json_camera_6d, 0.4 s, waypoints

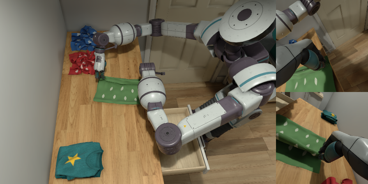R -246 -108 1517, -5 61 79, -18 77 -61, 0, tips 21 46 154, 31 63 155, 5 63 154. L 51 -83 1516, -6 61 79, 9 79 -61, 0, tips 21 -46 154, 31 -63 155, 7 -63 155. Base. Camera 2019, 5 -61 -79
{"right": {"position": [-0.246, -0.108, 1.517], "rotation": [0.983, 0.168, -0.073, -0.177, 0.775, -0.607], "gripper": 0.000, "thumb": [0.021, 0.046, 0.154], "index": [0.031, 0.063, 0.155], "middle": [0.005, 0.063, 0.154]}, "left": {"position": [0.051, -0.083, 1.516], "rotation": [0.994, -0.036, 0.100, 0.090, 0.789, -0.608], "gripper": 0.000, "thumb": [0.021, -0.046, 0.154], "index": [0.031, -0.063, 0.155], "middle": [0.007, -0.063, 0.155]}, "base": [0.000, 0.000, 0.000]}

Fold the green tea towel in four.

{"right": {"position": [-0.247, -0.104, 1.538], "rotation": [0.983, 0.168, -0.073, -0.178, 0.776, -0.606], "gripper": 0.000, "thumb": [0.026, 0.085, 0.136], "index": [0.028, 0.038, 0.143], "middle": [0.007, 0.053, 0.148]}, "left": {"position": [0.050, -0.080, 1.536], "rotation": [0.994, -0.035, 0.102, 0.090, 0.791, -0.605], "gripper": 0.000, "thumb": [0.026, -0.086, 0.136], "index": [0.028, -0.038, 0.143], "middle": [0.007, -0.051, 0.148]}, "base": [0.000, 0.000, 0.000]}
